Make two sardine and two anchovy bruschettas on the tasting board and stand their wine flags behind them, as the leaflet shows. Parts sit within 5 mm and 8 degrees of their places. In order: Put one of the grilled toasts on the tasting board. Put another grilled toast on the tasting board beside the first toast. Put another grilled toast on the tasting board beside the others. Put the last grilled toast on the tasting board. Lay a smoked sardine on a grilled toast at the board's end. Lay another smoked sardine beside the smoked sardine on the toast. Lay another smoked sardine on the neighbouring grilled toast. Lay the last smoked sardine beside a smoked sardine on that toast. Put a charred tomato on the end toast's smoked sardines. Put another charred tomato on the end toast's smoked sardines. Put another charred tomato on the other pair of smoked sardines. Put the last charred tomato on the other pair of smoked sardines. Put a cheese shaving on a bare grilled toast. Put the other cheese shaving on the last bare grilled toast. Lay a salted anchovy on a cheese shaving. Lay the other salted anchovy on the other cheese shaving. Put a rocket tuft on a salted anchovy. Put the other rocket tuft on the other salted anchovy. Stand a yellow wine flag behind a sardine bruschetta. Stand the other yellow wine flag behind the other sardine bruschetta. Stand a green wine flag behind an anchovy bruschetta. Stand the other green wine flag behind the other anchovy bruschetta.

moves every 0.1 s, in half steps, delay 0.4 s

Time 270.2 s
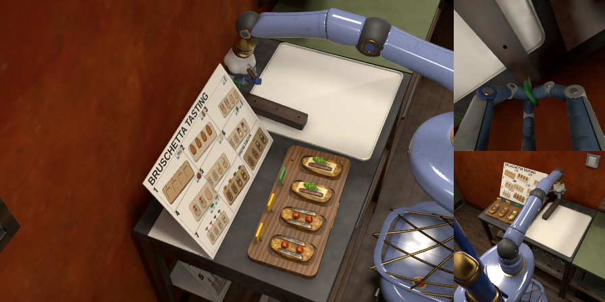C551 R476797559478597513402479495006t500490633i512506633m492503632e565729521

R500500500
hold
hold
hold
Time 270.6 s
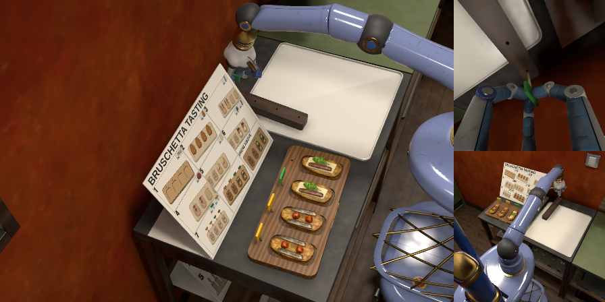C551 R476794559479597513402479496005t500490632i512507633m492503632e565728521

R504482495500498500500t500503499i493497496m505500498
R514464488499492497500t500505497i490495493m508498495
R535454469500478496500
R557458448501462492500
R575468432501444492500i490494493m508498495
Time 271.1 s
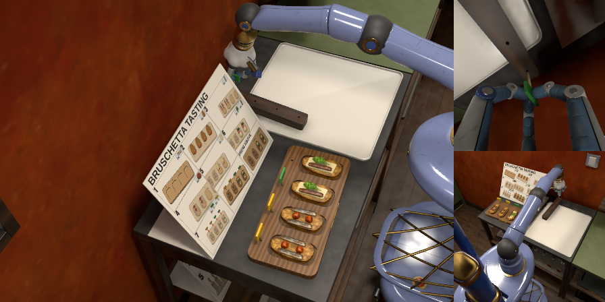C551 R476793559479597513402479495005t500490632i512506633m492503632e565727521

R582482424500434489500t500505496i489494492m509498494
R583492422498428488500t500506496i488493491m510497494e564428503
R579498421498424490500i487493490m510497493
R573500420497422492500
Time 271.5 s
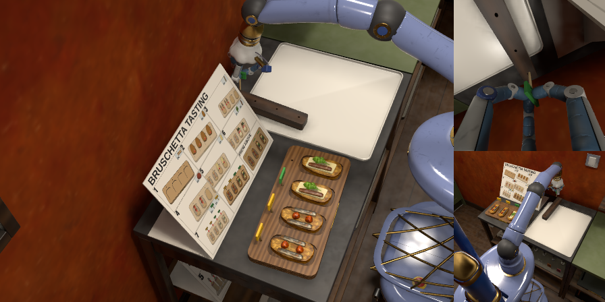C551 R486785549480598508406483470004t500491632i511507633m493503632e575708518

R567500418494422493500
R560500410493422495500
R549500406494422498500
R529502395493424501500
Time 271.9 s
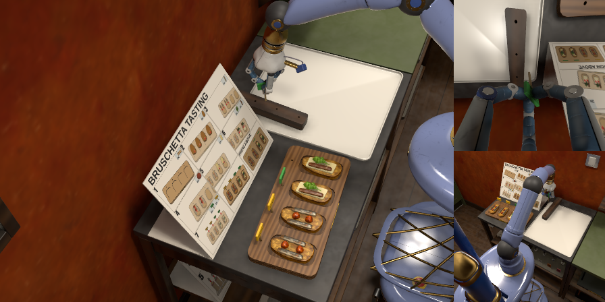C551 R503784532484599498434488426004t500491632i511507633m493503632e588694518

R514510391492428503500
R503534406492438503500
R500556428493452501500
R498560458495472502500m511498493
